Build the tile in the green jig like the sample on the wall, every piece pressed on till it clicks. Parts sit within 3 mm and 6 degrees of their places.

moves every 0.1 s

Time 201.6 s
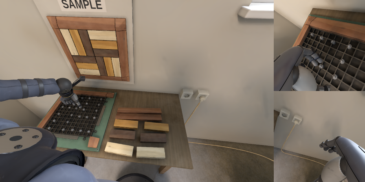C547 R615566267500600500542500591096t515488623i521606624m504606625r487607622l472604602e626550174 L408644356519597484575476438055t515488624i524418625m506418625r490460566l479461559e374549291 E524547

L557500502500517499500
L557500501500517499500
L557500501500516500500
L557500501500516500500
L558500502500517500500
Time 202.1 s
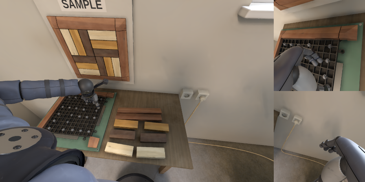C547 R615566267500600500542500591096t515488623i521606624m504606625r487607622l472604602e626550174 L438643356514597479552475418055t515488624i524418625m506418625r490460566l479461559e381560302 E524547

L557500502500517500500
L557500501500517500500e525520527
L557500501500517500500e529518528
L558500501500517500500e531518527
L557500501500517499500
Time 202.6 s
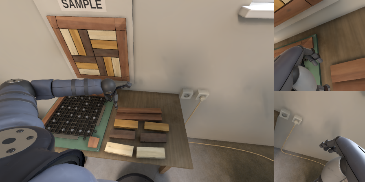C547 R615565267500600500542500591096t515488623i521606624m504606625r487607622l472604602e626550174 L469643357506597476524475406055t515488624i524418625m506418625r490460566l479461559e396571317 E524547

L557500501500517499500
L557500501500516500500
L556501501500516500500
L553502500500516500500e540510518
L544505500500513500500e534507514
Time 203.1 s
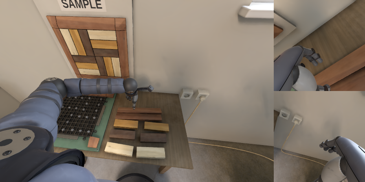C547 R615565267500600500542500591096t515488623i521606624m504606625r487607622l472604602e626550174 L499644357498597475494475403055t515488624i524418625m506418625r490460566l479461559e417579328 E524547

L529510500500508500500e523507507
L514511500500504499500e512506502
hold
hold
hold
